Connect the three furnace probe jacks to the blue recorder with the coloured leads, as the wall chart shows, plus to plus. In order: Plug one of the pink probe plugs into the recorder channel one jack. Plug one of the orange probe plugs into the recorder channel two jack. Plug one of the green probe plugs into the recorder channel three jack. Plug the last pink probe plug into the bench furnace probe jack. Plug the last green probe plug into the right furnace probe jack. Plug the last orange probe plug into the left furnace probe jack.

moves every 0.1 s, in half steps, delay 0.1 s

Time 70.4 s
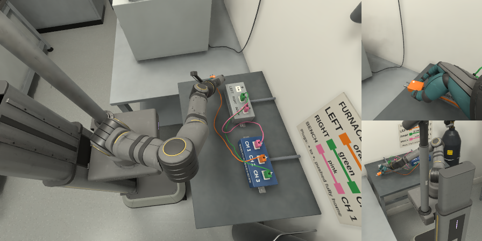C564 R533661385493576564595485529012t513520604i513554606m505536557e496600276

R514460480451444437500
R517466480451444437500
R517472480451444437500
R518478482449446438500
R520482480449446438500
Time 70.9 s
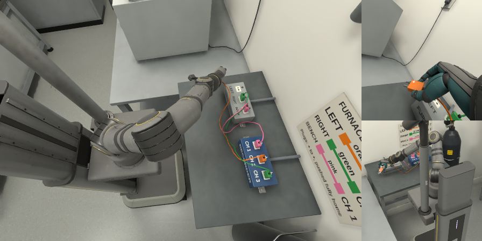C564 R537654380513594533561466572012t513520604i513554606m505536557e485578285

R521486482449446438500
R526490481451446437500
R528494481452446438500
R530498482452446438500
R534502484455450444500
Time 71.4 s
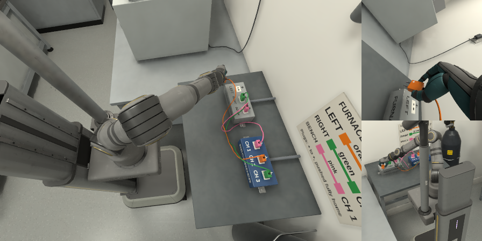C564 R542653376541590513521476595012t513520604i513554606m505536557e482573290

R544506486460456450500
R551508488469466461500
R556510491481480474500
R549508495490490488500t501506499i501494498m500501499
R531506500496496495500t501505499i501495498
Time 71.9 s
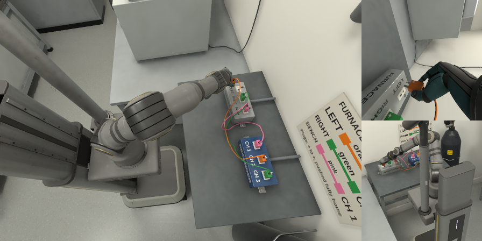C564 R551653374563577507492497600012t513520604i513554606m505536557e483574292

R516502500t500505499i501495499
R504500499
hold
hold
R513500497499498498500
